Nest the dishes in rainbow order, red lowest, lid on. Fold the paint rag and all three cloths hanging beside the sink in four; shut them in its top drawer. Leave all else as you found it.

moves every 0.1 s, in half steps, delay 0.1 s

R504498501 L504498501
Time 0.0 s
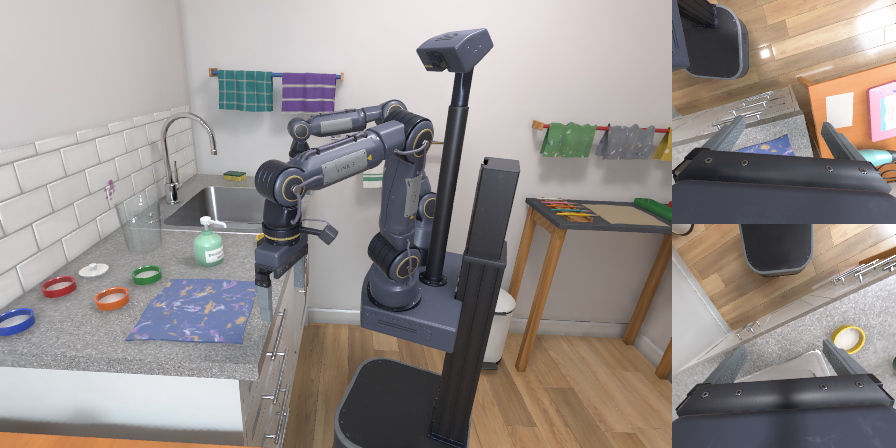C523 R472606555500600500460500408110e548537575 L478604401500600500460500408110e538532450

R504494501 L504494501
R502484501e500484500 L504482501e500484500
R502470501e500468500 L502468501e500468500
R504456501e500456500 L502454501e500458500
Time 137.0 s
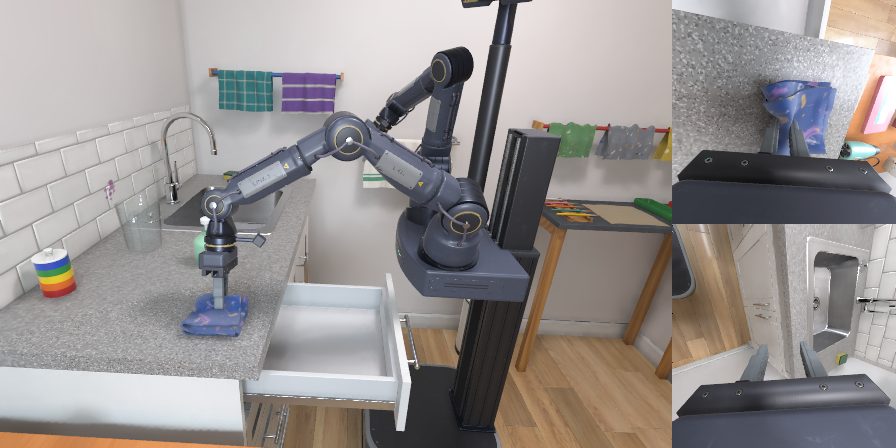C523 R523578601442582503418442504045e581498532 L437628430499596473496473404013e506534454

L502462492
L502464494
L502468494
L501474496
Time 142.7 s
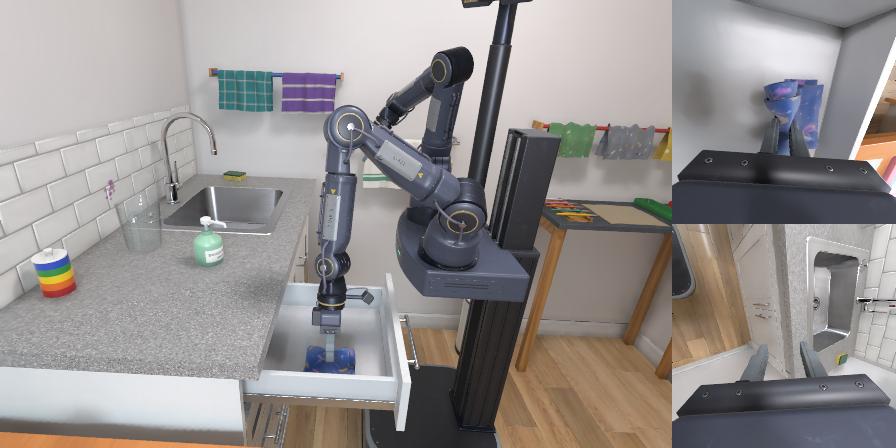C523 R523578601442582503418442504045e581498532 L501664429500596472496472404013e507532464

L502518513
L503514511
L502510507
L501504502
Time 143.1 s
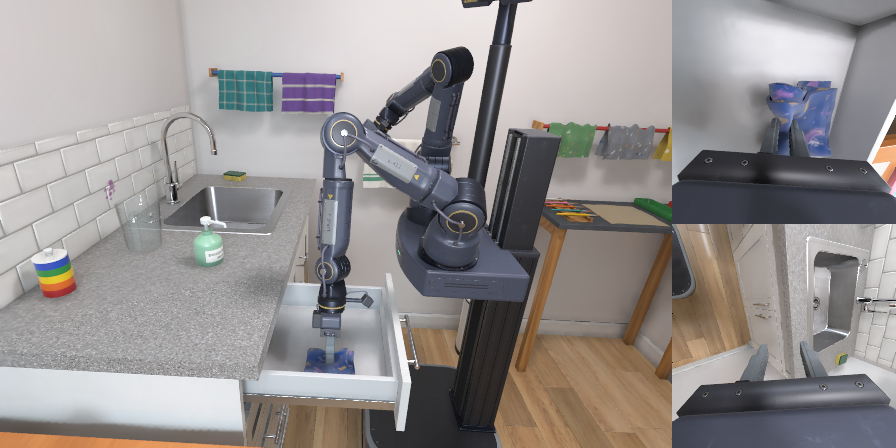C523 R523578601442582503418442504045e581498532 L501668431499596472496472404013e504536468

hold
hold
L503500505
L504500509
L502500513
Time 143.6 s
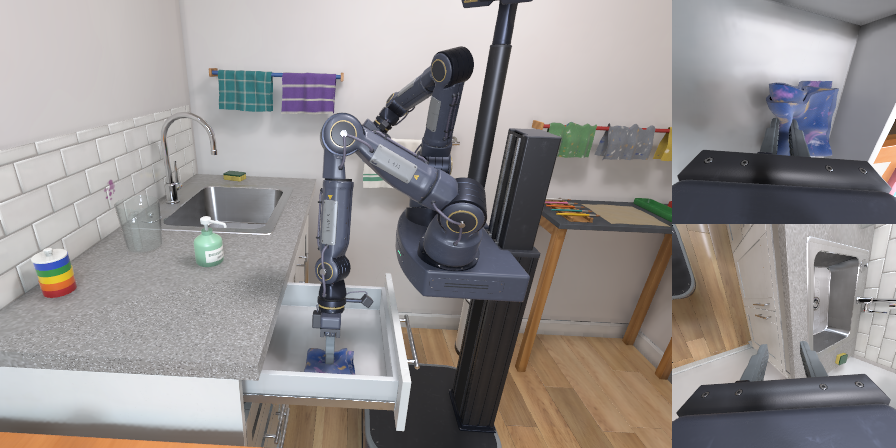C523 R523578601442582503418442504045e581498532 L501668432499596472496472404013e504536469

L502500515
L502498513
L503498511502500501511
L503500511
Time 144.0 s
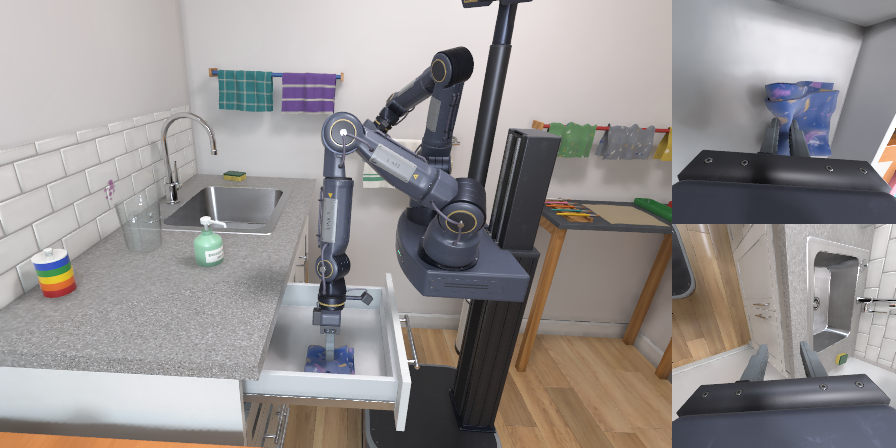C523 R523578601442582503418442504045e581498532 L501668434499596472496472404013e504536471

L503500511500500500521
L503500511
L503498511500500500512
L501498511
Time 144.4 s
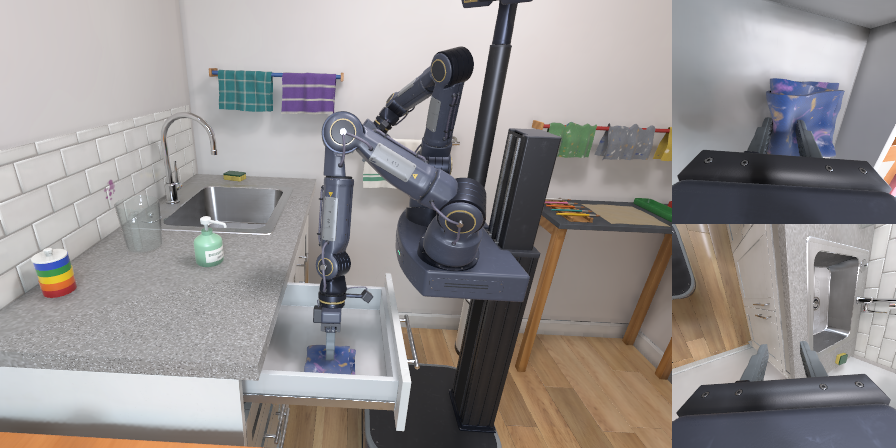C523 R523578601442582503418442504045e581498532 L501668436499596472496472404034e505536473

L501498511500500500508
L502500509
L502500507
hold
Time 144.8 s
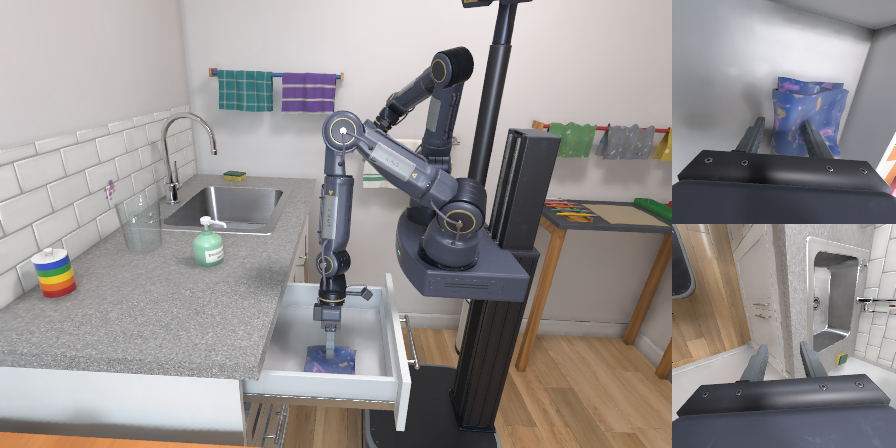C523 R523578601442582503418442504045e581498532 L501668439499596472496472404054e505536475

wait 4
L502500499
hold
hold
hold
L501490502
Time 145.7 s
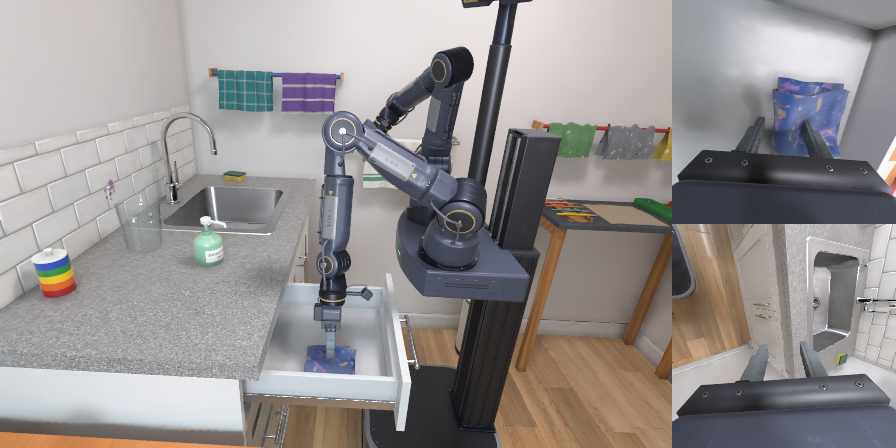C523 R523578601442582503418442504045e581498532 L501668439499596472496472404054e505536475

L501482504
L502474507
L504468509
L501462511
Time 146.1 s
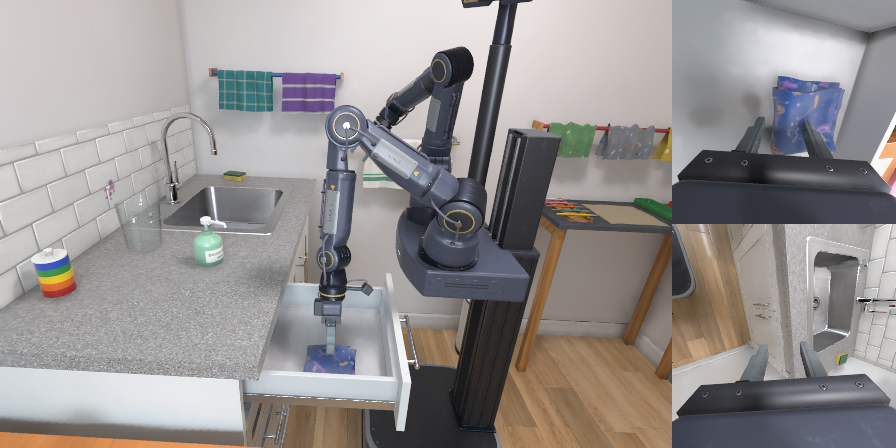C523 R523578601442582503418442504045e581498532 L501664440499596472496472404054e507533475

L502460509
L502462507
L502458507
L502448507
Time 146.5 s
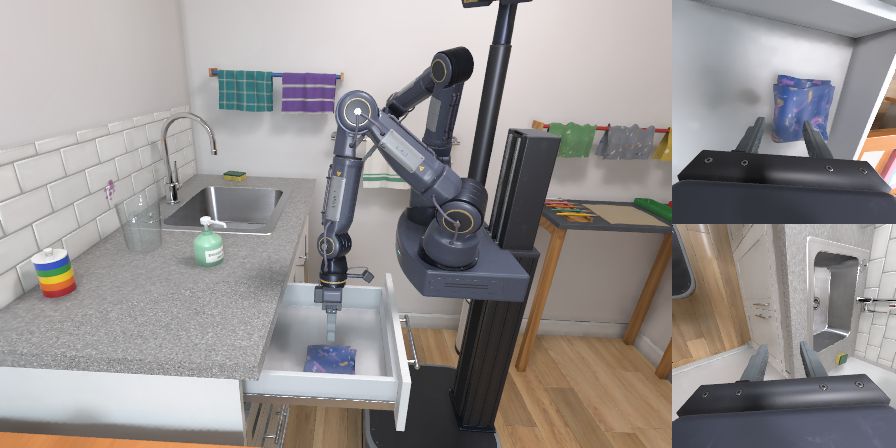C523 R523578601442582503418442504045e581498532 L501657442499596472496472404054e512525474

L503438505e549444468
L501426504
L501422504
L501420504
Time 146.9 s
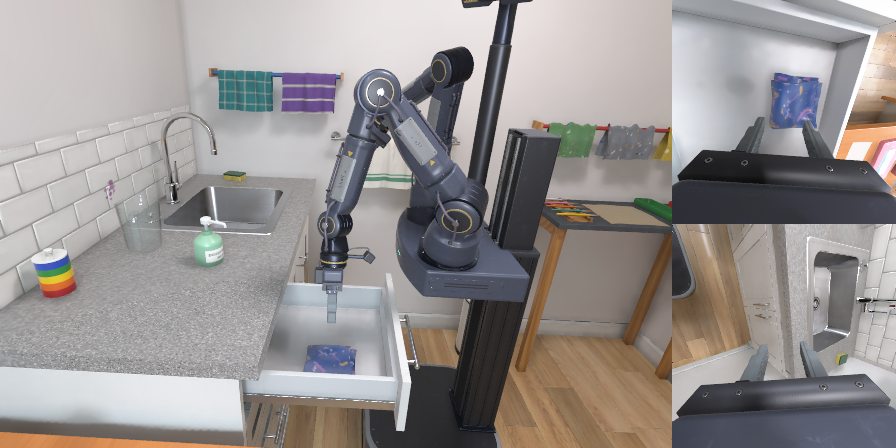C523 R523578601442582503418442504045e581498532 L501642443499596472496472404054e523513468

L503426503500500500500
L501438502
L501450502
L502464501
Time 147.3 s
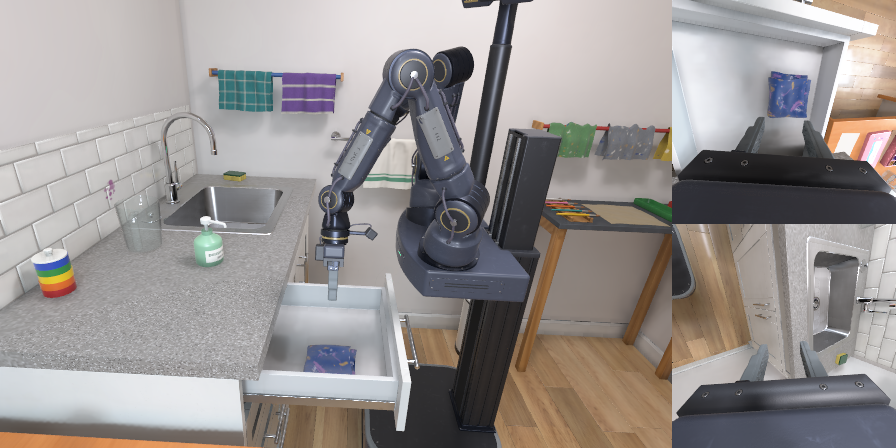C523 R523578601442582503418442504045e581498532 L501627444499596473496473404054e537502461

L502476501
L500488500
hold
hold
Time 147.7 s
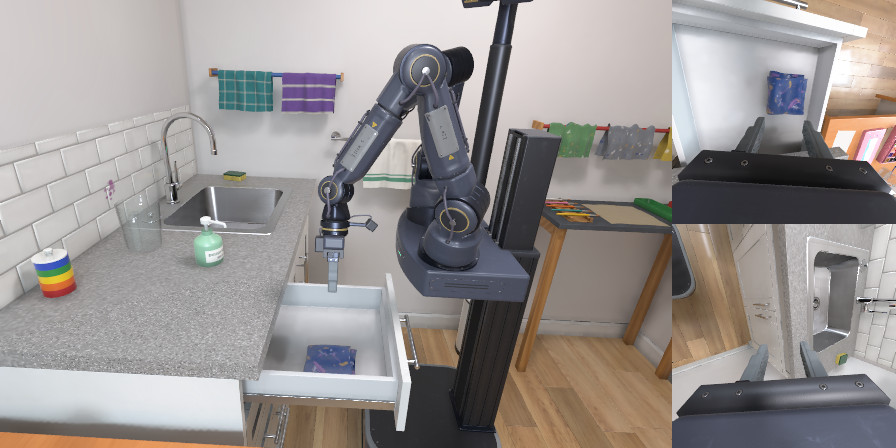C523 R523578601442582503418442504045e581498532 L501623444499596472496472404054e542500459

hold
B500500498
B500498493
B499497484
B499495475
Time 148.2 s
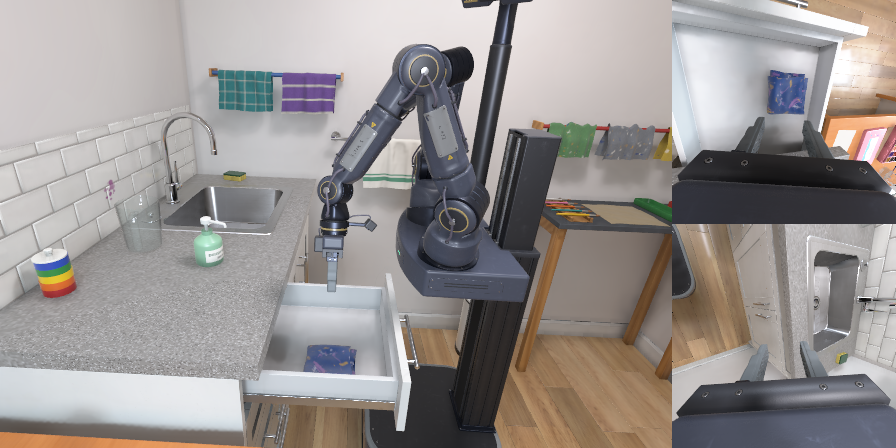C523 R523578602442582504418442505045e581498532 L501623445499596472495472404054e542500460

B498493468
B498492461
B498491452
B497489445
